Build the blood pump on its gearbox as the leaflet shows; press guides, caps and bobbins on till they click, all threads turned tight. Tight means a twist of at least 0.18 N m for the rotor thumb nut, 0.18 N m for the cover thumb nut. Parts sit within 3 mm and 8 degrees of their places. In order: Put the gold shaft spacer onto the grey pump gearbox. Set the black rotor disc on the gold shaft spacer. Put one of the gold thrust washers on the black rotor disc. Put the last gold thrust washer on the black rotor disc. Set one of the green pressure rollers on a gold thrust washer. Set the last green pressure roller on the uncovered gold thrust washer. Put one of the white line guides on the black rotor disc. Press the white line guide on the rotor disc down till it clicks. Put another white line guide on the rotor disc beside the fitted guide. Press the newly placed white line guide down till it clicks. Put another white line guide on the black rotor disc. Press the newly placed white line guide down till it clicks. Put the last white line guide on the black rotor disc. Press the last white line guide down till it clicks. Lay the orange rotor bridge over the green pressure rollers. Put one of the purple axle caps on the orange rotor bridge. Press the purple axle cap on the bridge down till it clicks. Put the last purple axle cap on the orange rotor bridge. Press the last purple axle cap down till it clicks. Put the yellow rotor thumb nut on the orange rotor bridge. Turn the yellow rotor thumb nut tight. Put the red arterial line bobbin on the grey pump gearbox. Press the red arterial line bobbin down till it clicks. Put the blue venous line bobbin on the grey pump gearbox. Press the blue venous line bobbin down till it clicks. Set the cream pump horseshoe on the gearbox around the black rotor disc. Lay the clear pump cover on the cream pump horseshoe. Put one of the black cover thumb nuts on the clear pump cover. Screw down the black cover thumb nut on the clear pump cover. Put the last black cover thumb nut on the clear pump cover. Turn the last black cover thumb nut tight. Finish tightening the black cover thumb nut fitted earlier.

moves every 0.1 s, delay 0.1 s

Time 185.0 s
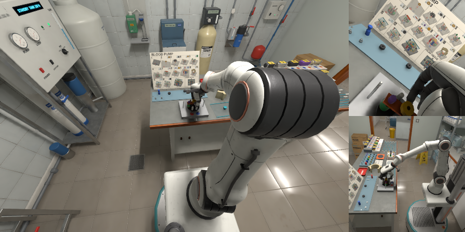C550 R538646402503600500483500599017t524540654i524593656m509563597r486559587l468557578e538531280

R501500499502501501500t501500501m500499507l502498504
R500500498503502502500m500500503r500500503l501500502
R500500499502502501500m500500502r500500503l500500502
R500500499501501501500r500500503
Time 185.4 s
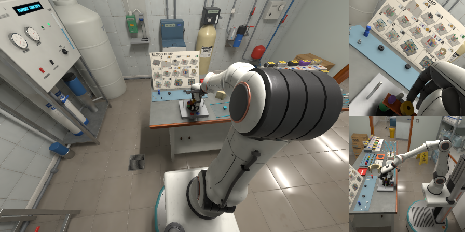C550 R538646402501600503485497599017t524539655i524593656m509562605r486558590l470555583e538530279

R500499499502501501500r500500503
Rr500499502
R500499499501501501500
hold
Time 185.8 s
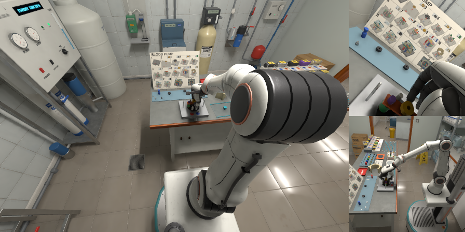C550 R538646402501600505487495599017t525539655i524593656m509562605r486557593l469556585e538530278

hold
R501499496501501500500
R503499492
R512499490
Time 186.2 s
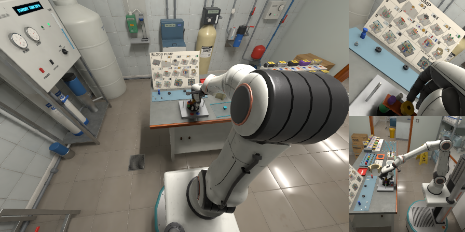C550 R538646401500600506488494599017t525540655i524593656m509562605r486557594l469556585e538530277

R520500492
R514500508
R501500524i500496499
R488501514i500499500
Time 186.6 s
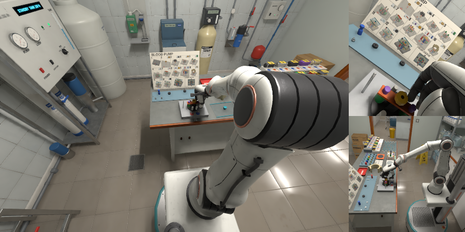C550 R543646403500600506488494599017t525539655i524594656m509562606r486557594l469556585e539531280

R480500496
R475497494
R474498500t502502499
R486500489
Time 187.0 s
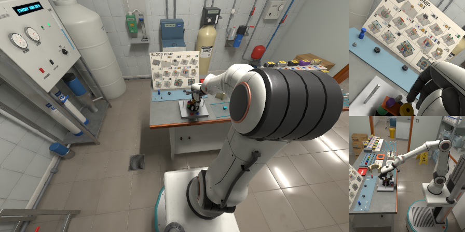C550 R535646404500600506488494599018t524538655i524593657m509562605r486557594l469556585e538530279

R499500475
R512498485
R520498503
R527500504t499500500
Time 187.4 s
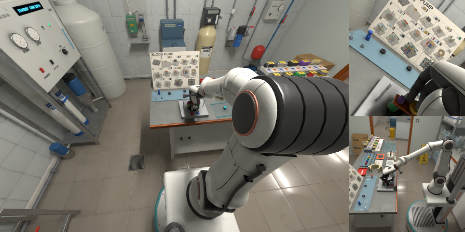C550 R535646399500600507488493599017t525540654i525596657m509562606r486557594l469556585e538530275

R528500497
R516500508i500495498
R501500523
R488500514i500499500
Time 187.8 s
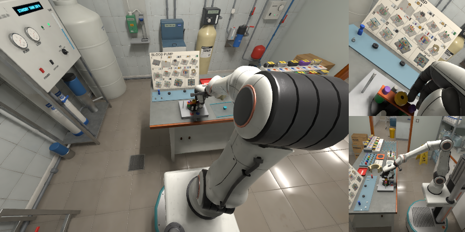C550 R543646403500600506488494599016t524540654i524593656m509562605r486557594l469556585e539531280

R480499496
R475498495
R475499501t503501500
R486500489
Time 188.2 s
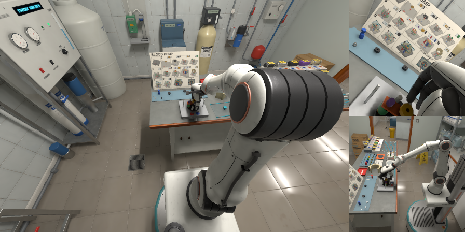C550 R535646404500600506488494599018t522538655i524593657m509562605r486557594l469556585e538531279

R500499475t502503500
R512498485t500501500
R520499502
R527500504
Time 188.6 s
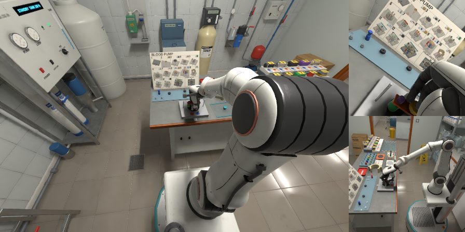C550 R534646398500600507488493599016t525540655i525594657m509562605r486557594l469556585e538530274

R528500498
R515500508i500495498
R501499523
R489500514i500499500
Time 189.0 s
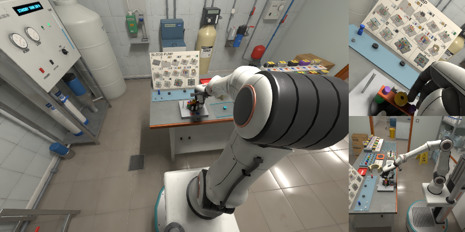C550 R543646403499600506488494599016t525540655i524593656m509562605r486557594l469556585e539531280

R480500496
R475498494
R475499501t502501500
R486500490
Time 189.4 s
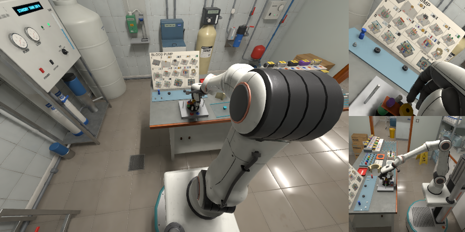C550 R535646404500600506488494599018t523538655i524593657m509562605r486557594l469556585e538531279

R499499475t501502499
R512498484
R520499503
R527501504i500499499
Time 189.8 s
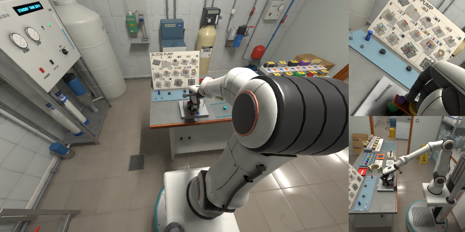C550 R535646399500600507488493599017t525540654i525595658m509562606r486557594l469556585e538530275

R528500497
R517500508i500495498
R502500523
R488500514i500499500
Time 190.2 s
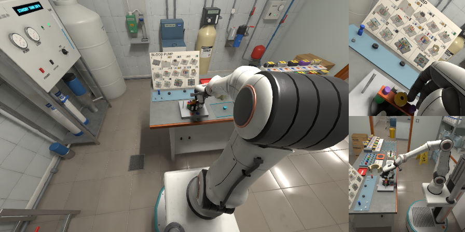C550 R543646401500600506488494599016t525540654i525594656m509562606r486557594l469556585e539530277

R480499496
R475498495
R475499501t502501500
R485500489t502502500
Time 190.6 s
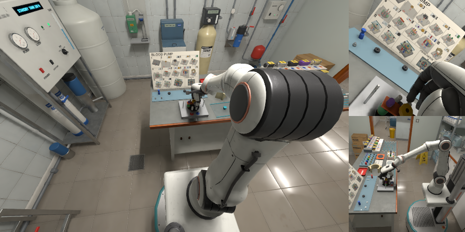C550 R536646404500600506488494599018t523538655i525593657m509562605r486557594l469556585e538531279

R498499474t501503500
R502498478t500501500
R501499491
R501501499499500500500
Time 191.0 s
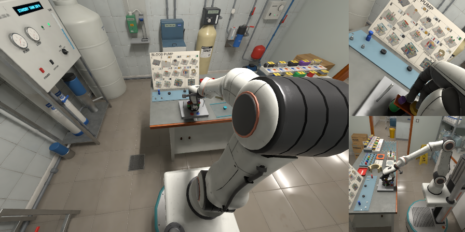C550 R533646397500600507488493599016t525541655i525593657m509562605r486557594l469556585e537529272

R501500500
hold
R502499500
R510499506
